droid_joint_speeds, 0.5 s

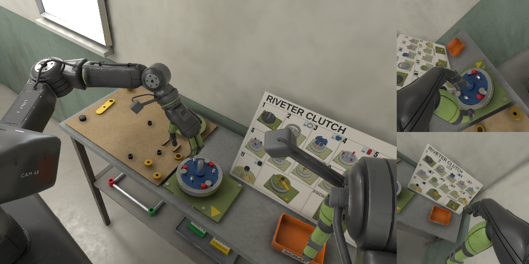R joints 6 124 38 99 -61 87 -152, 358 -339 382, 0 0 -100, 100 0 0, 96, tips 15 -12 123, 21 106 124, 4 106 125, -13 107 122, -28 104 102. L joints 105 38 -91 94 118 -63 -28, 470 57 142, 1 -1 -100, -14 99 -1, 50, tips 15 -14 125, 23 -80 126, 6 -78 125, -10 -40 66, -21 -39 60. Torso joints 323. Base. Camera 79 -305 736, 56 44 -70, 67 -74 7

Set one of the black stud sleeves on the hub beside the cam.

[0.00, 0.00, 0.00, 0.00, 0.00, 0.00, 0.00, 0.00, 0.000, 0.000, 0.000, 0.000, 0.000, 0.000, 0.000, 0.000, 0.000, 0.000, 0.000, 0.000, 0.000, 0.000, 0.000, -0.19, 0.42, 0.06, -0.06, 0.14, -0.28, -0.67, 0.72, 0.000, -0.014, 0.000, 0.000, 0.020, 0.000, 0.000, 0.014, 0.000, 0.000, 0.000, 0.000, 0.000, 0.000, 0.000, 0.000, 0.000, 0.000, 0.000]
